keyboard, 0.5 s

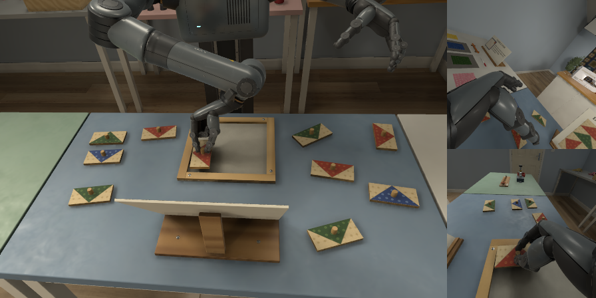R -95 578 611, -15 86 -49, -89 10 44, 0, tips 17 35 124, 24 58 126, 6 44 68, -13 41 61. L 285 350 645, -49 46 -74, -86 -9 51, 96, tips 17 13 122, 29 -106 124, 6 -107 125, -18 -107 121. Camera 620, -5 69 72, 100 7 0

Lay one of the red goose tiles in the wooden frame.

R> a7 f12 s5 e2
